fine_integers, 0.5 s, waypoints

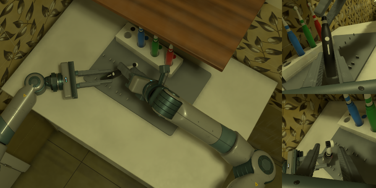R 739 -93 981, 69 46 -56, 1 -77 -63, 46. L 746 -18 897, 16 -98 -13, -97 -14 -19, 26. Base. Camera 234 -137 2109, 34 0 -94, -1 -100 0
73929,-9265,98097,-23049,3192,-9246,4581,74603,-1787,89657,13415,-13820,13888,2571,0,0,0

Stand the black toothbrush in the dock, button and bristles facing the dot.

63241,-3319,103153,-20845,-3178,-12274,4581,63741,774,97498,10606,-13054,8575,0,0,-2,-1
